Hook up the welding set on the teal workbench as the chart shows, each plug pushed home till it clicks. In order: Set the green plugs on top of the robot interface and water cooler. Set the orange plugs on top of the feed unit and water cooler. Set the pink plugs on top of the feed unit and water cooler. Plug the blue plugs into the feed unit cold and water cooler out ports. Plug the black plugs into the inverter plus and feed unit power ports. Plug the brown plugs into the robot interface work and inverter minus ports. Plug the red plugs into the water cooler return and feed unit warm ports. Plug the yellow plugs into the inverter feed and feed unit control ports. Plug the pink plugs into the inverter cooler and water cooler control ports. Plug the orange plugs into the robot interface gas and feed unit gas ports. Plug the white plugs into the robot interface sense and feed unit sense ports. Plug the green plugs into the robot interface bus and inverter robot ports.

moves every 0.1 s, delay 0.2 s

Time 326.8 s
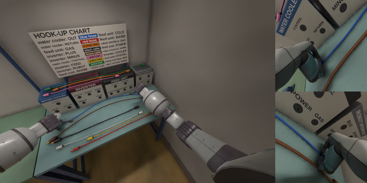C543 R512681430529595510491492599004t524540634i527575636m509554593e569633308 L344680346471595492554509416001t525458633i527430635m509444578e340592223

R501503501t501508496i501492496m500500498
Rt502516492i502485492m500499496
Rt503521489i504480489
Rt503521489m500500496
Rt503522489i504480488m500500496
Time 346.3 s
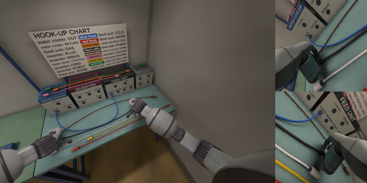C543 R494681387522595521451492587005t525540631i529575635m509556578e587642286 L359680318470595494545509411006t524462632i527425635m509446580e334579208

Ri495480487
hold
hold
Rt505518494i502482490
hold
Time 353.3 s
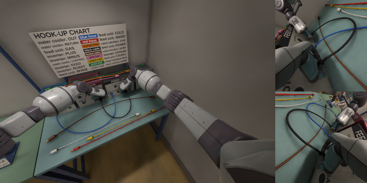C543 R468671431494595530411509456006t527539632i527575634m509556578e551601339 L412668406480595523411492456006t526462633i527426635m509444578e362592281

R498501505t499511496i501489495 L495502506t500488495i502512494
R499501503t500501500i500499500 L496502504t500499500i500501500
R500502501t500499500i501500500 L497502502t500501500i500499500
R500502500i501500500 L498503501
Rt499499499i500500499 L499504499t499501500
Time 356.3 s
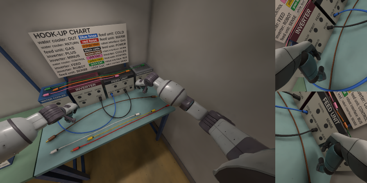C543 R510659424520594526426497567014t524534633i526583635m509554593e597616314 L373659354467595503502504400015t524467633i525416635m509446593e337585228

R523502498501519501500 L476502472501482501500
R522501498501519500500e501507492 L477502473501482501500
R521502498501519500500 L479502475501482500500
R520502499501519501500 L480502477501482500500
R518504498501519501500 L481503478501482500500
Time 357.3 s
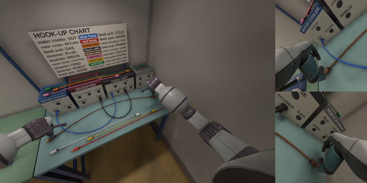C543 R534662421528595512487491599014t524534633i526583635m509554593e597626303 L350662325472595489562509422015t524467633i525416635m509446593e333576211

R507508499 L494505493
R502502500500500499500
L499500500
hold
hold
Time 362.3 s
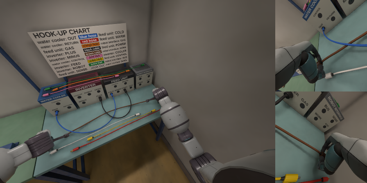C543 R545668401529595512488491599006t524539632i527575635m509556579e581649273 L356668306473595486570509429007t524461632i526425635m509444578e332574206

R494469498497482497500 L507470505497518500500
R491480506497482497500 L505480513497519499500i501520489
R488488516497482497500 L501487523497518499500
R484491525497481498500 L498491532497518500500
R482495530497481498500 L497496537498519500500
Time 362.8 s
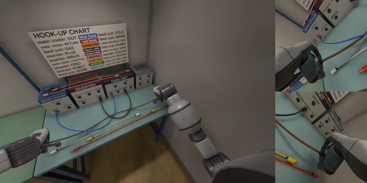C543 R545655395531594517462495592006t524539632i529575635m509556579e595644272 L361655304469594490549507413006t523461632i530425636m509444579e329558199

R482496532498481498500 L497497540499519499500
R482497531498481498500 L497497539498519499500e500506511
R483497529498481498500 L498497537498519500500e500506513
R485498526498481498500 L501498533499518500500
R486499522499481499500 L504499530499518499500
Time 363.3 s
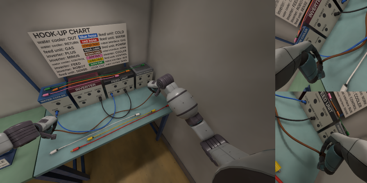C543 R535652412529593524430503572006t523539632i529575635m509556579e596635291 L360652325465594497513501401006t523461632i527425636m509444579e329562204

R488499518499481499500 L507499527499519499500
R490499515498481498500 L510499524499519500500t505482493i503520488
R491500512498481498500 L513500523498518500500
R491501511498481498500 L514501522498518499500
R492501510498481498500 L516501522498518499500
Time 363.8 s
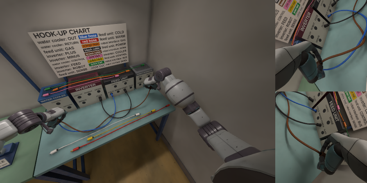C543 R528652422524592530410509543006t523539632i529575635m509556579e595626305 L363652341465594506478498403006t523461632i529425636m509444579e330567211

R492500510498482498500t505519492i502481489 L516501522498518500500
R492500509498482498500 L518501521498518500500
R492500509498481497500 L518501521498518499500
R492501508498481497500 L517501521498519499500
R491502508497482497500 L518502521498519500500
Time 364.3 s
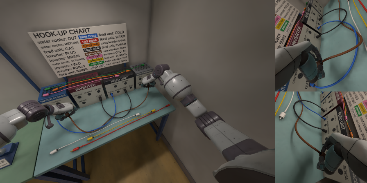C543 R523652428517592534402515509006t525539632i527575635m509556579e593618314 L373652353468594513446494416006t523461632i530425636m509444579e332573221

R491504508497482497500 L518504522498518500500t506482492i501520487
R491506509498482497500 L518508522498518500500
R490516507498482497500 L518517520498518500500
R490523507498482498500 L517523519498517500500
R491527511498487498500 L510526521498513500500e514515529
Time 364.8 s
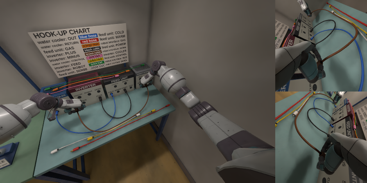C543 R518655432510593536406520474006t525539632i527575635m509556579e585611325 L383655365474594520421491440006t525461632i528425636m509444579e336579236

R490526516499492498500 L504523524499508500500
R491521516500496499500 L498517523499504500500
R494514514 L495511519
R497507511 L494504514
R497504507 L496502510501500500500
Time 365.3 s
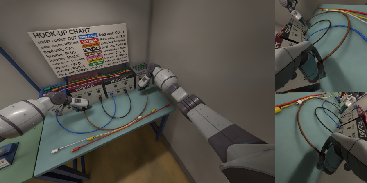C543 R513669439505594535412521457006t526539632i527575635m509556579e571605332 L386667377478595521411489455006t526461632i528425636m509444579e344587250

R499503503
L499500501
R500500500
hold
L500500500
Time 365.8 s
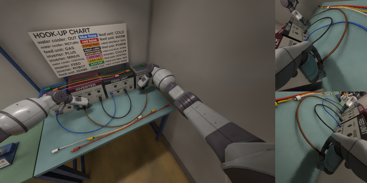C543 R512670442506593535412522457006t526539632i527575635m509556579e566603335 L384668381478595522411489455006t526461632i528425636m509444579e346589254

hold
R498500501 L500500502
R495500503 L501500505t502482493
R494499505 L501500507
R495500505 L499501506
R497499505 L498501504
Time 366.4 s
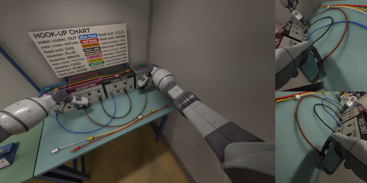C543 R511671443506593535412522457006t526539632i527575635m509556579e564603336 L384668382478595522411489455006t526461632i528425636m509444579e346589255

R498499504 L498500504
R498499504 L498499504
R498500505 L497499505
R497500505 L497500504
L498501503
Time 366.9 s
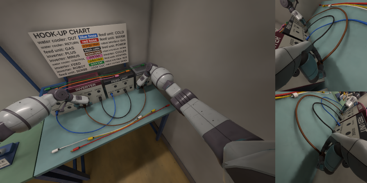C543 R510671446506593535412522457006t526539632i527575635m509556579e561600338 L383668385478595522411490455006t526461632i528425636m509444579e347590257

Rt501519491
hold
L499500501
R499500503 L497500503
R498500506 L495501505
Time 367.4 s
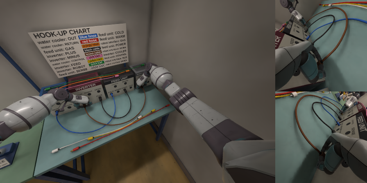C543 R509670447506593535412522457006t526539632i527575635m509556579e559599339 L383668386477595522411489455006t526461632i528425636m509444579e348590258

R497500509 L494501507
R497501510 L494501508
R496500510 L494500509
R496499510 L493500510
R496501509 L493501510
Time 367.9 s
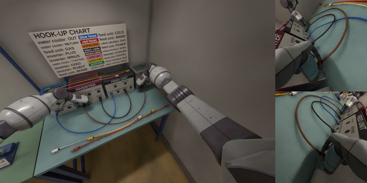C543 R508671449506593535412522457006t526539632i527575635m509556579e555596341 L381668388478595522411489456006t527461632i528425635m509444579e348590260

R496501508 L494502508
R496500508 L494501507t499481491i502519489
hold
L495502507
hold
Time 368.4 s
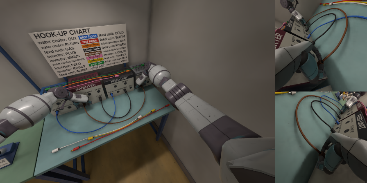C543 R508670451506593535412522457006t528539632i527575635m509556579e552593343 L380668390477595523411489455006t528461632i533426635m509444579e349590262

hold
R498501505t499510496i501490495 L497503503t499490496i495511494
R498501503t501500500i500499500 L498503502t500500499i500501500
R499501501t500499500i501500500 L499502502t500501500i501500500
R499501500i501500500 L499502501i502500500
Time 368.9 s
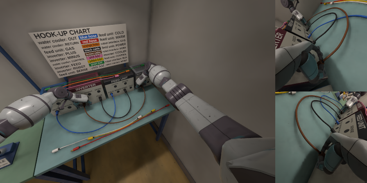C543 R508670451506593536412522457006t528538632i527575635m509556579e553594342 L380668390477595523412490455007t528462632i534425636m509444579e349590261

R500501499t499500500i500501500 Lt499501500
Rt499499500 L499500499t499502500i499500499m500500501
R500499499t499495502i499505500m500500501 L499499500t498506502i496493499m500501506
R500496499t498494502i499507500m500499506 L499496500t497507502i492491499m500500507
R501490498t496494501m500500507 L501489498t497503501i491493499m500500507
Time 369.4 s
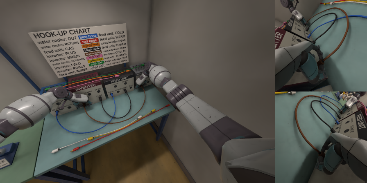C543 R508670450506593535412522457010t528536632i527577635m509556579e554595341 L380668389478595522411489455011t528464632i536423636m509444579e349590261

R503484496500501500500t497499499i499502500m500500507 L503483495500499500500t498499500i494499500m500500507e492489495
R508482490500505501500t498502499m500500507 L505482488501495500500t499497500m500501506
R512483483500508502500i500499500m500499507 L507485480501491500500i499501500m500501505
R517486481501512503500i500499500 L507489474502487500500i499501500
R520489482502516504500t501505499i501495499m500499499 L506493472502484499500t500496499i500504499m500500499
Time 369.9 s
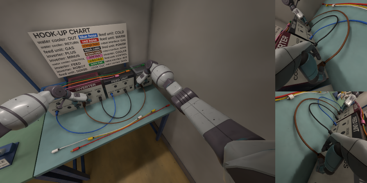C543 R510664446507593535410521462017t524532633i526583635m509555590e561598338 L382662385476595522414490450016t524467633i526416635m509445591e346586257

R521494482501518504500t500503500i500499500m500500501 L504497472502482499500t500498500i500502500m500500501
R520496483501518505500t500503499i500498499m500499500 L504498473503482499500t500497499i501504499m500500499
R520496484501518505500t500506498i501494498m500500497 L504498473503482499500t500501501i500500501m500500501
R521498484501518504500t500500501i500500501m500500501 L504499472503481499500t500501500
R521499484501517504500t500499501i500500501m500500501 L504499472503481499500t500497499i500504499m500500499
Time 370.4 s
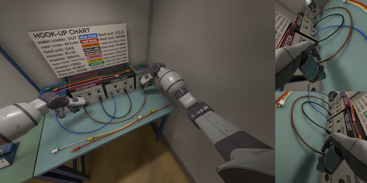C543 R521659436512593534402516491010t524536632i526580634m509554592e582612325 L384659370471594517433493426011t525464633i526420634m509446592e339583242

R521500482501517504500i499503501m500500502 L505499472502482499500t500499500i500501500m500500501
R524500479502518504500m500500501 L505500468502482500500t500498500i500502500m499500500
R526500477502518504500 L506500463503481500500t500501501i500498501m500500501
R528501475501517504500 L507500460503481500500
R529501474501517503500 L508500459502481500500
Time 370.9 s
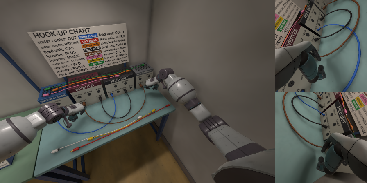C543 R533659425516593532403508524010t524536633i526580635m509554593e597621309 L387659353468594511463498407009t525463633i526421635m508446593e337584228

R528502474501518503500 L507502460502481499500e498498481
R527502476501518503500 L507502462502482499500
R525502477501518503500 L506502464502482500500
R524502479502518503500 L506502465501481500500
R523503479502517503500 L505502467501481500500
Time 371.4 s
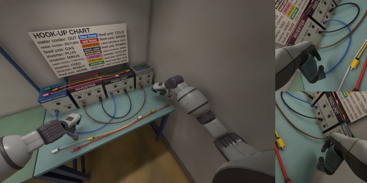C543 R548659412520594528416501555010t524536633i526580635m509554593e610628290 L390659331468595505497504400011t524464634i526420635m509446593e335583215

R522503480501517503500 L505503470501481500500
R520503482501518503500 L505504473501481500500
R518504483501517503500 L505505475501482500500
R518507483501515503500 L504507476501484501500
R518510483500512502500 L504509477501487501500
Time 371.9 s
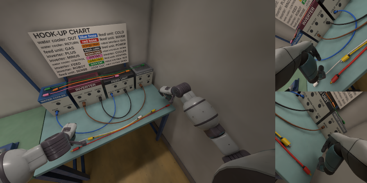C543 R560660401522595524439494579010t524536633i526580635m509554593e614634272 L393660315469595498532508406011t524464634i526420635m509446593e337588210

R515512485500507500500 L504510480500492501500
R512511490 L502510486e501501498
R506507495 L501507493e499498500
L500503499499500500500
L500502500
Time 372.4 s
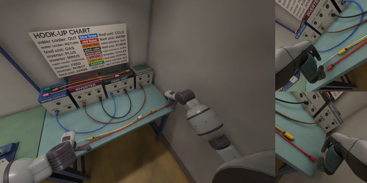C543 R568665393522595521452492587010t524536633i526580635m509554593e615638260 L395664305469595495546511412011t524464634i526420635m509446593e339593207

R500500500
hold
hold
hold
L500499500
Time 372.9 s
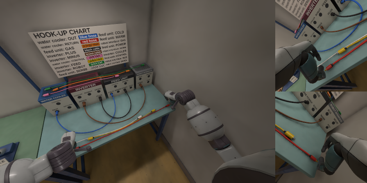C543 R568666393523595521451492587010t524536633i526580635m509554593e615638259 L395665305469595494546510412011t524464634i526420635m509446593e339592207

hold
hold
hold
R497509499500501501500 L503509501
R494518498 L506518503
R494525498500501500500 L506525502
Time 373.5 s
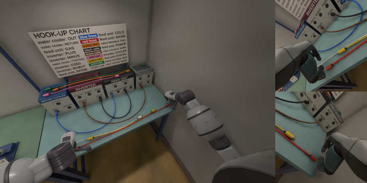C543 R568666393523595521452492587010t524536633i526580635m509554593e615638259 L395665305469595494546510412011t524464634i526420635m509446593e339592207

R496525499 L504525502500501500500
R498523499 L502522500
R499516500 L501516500
R500510500 L500510500
R500507500t500502500i500499500 L499507500t500498500i500502500
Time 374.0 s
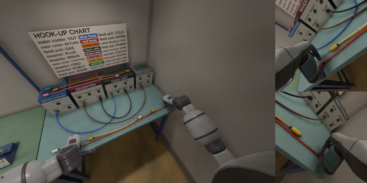C543 R565678392522595521453492588010t524536633i526580635m509554593e611641256 L397677305469595494546509411011t524464634i526420635m509446593e343600208

R500504500t500505500i501496500 L500504500t499494500i500505500
R500502500 L500503500i500505500
R500501500i501496500 Lt500497500i501505500
R500501500t500502500i500496500 Lt501498500i501505500
R500501500i500496500 L500501500t501502500i500501500
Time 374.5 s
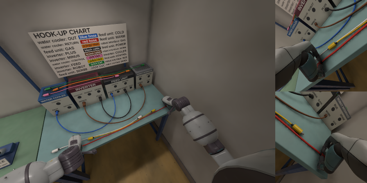C543 R565681392522595521453492588004t524540633i527577635m509554593e610642255 L397680306469595494546509411004t524459633i526424636m509446593e344601207

R500501500t500499500i500499500 Lt501495497i501506497m500500498
Rt501505497i501494497m500500498 Lt502487493i503513492m500501496
Rt501513493i502487493m500499496 Lt503481490i504518489
Rt502519490i503483490 Lt502484492i502515491m500500496
Rm500500496 Lt502486494i503514493m500500496
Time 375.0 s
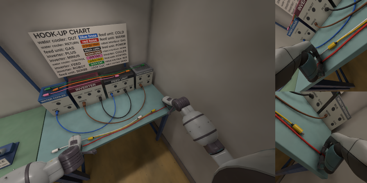C543 R565681392522595521453492588001t525542632i527572634m509554592e610642255 L397680306469595494546509411000t524457632i528428634m509446590e344601207

Rt503519492i501482490m500500496 Lt502490496i502510496m500500496
Rm500500496 Lt501492497i501509497m500500496
Ri497482490m500500496 Lt501491496i501509495m500500496
Rt506517491i501481488m500500496 Lt502489495i502511494m500500496
Lt502487494i502513493m500500496
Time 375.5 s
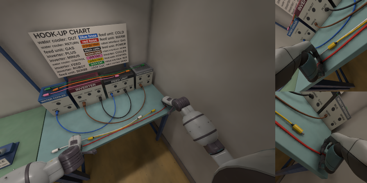C543 R565681392522595521453492588000t522545632i530572635m509553586e610642255 L397680306469595495546509411000t524457633i527428635m509446585e344601207

R500500501t506518490i504481488m500501497 L500500500t502491496i502510495m500499497
R500494500 L501495500t502490496
R499486500500499500500 L501488501499501500500m500498498
R496476500500496500500m500501498 L501478503499504500500t501492497i501508496m500499499
R492469502500493499500 L500472507499508500500t501492496
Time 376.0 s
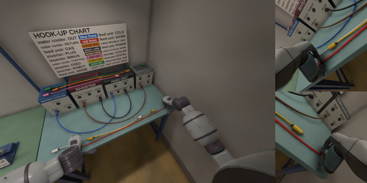C543 R565679392522595521453492588000t523544632i528572635m509555580e610641255 L397679305469595494545509411000t524457633i527428635m509445579e344601207

R484466511499489499500e509488526 L494468518498512500500e486474507
R474467521499486499500 L487468529497514501500e485471511
R468470529499484498500 L482471537497515501500t502490495i502510494
R465474531499484498500 L480475540497516500500t502488494i502512493
R463480529499483499500 L480480540497517500500t503486493i503514492
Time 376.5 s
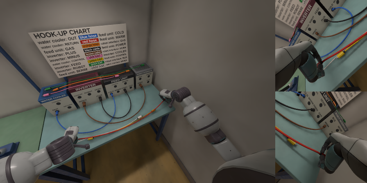C543 R556663399520595525437493577000t523544632i528572635m509555579e614636267 L394663315467594497527507404001t524457633i527428635m509444578e338591211

R462483526499482499500 L480484538497518500500t502484492i503516491
R461489521499482499500 L482490534498518500500t503482491i504518490
R461494517499482499500 L483495530498518500500t503481490i504519489
R459498511499482499500 L483498525497519500500t503479489i504520488
R458497508500482499500e477496526 L482498523497519500500
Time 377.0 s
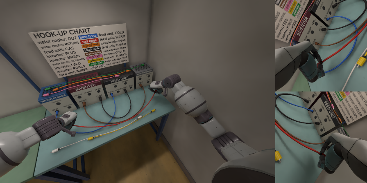C543 R536654412516595529415498553000t523544632i528572635m509555579e608628291 L384654335465594502495501400001t524457633i527428635m509444578e334581216

R458498506500483499500 L483499520498518499500
R457499505499483499500 L484500518498518499500
R457498504499482498500 L483499518497518500500
R456498501499482498500 L483500518497518500500t505481490
R455499500499483499500 L484501516497518500500
